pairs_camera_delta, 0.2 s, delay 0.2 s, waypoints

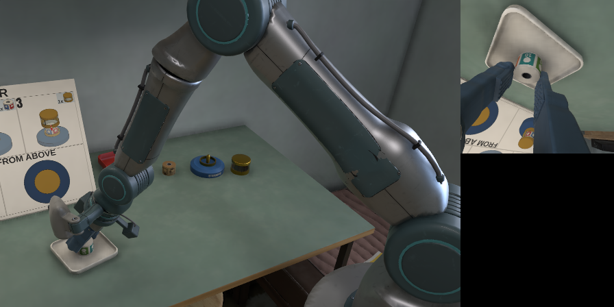R -325 188 971, -56 58 59, -42 41 -81, 34. Base. Camera 1553, 11 -86 -50

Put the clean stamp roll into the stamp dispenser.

position x=+8 y=-23 z=-3 rotation rx=+0.1 ry=-0.2 rz=+0.1 grip=-3 | base forward=+0 left=+0 turn_left=+0.0
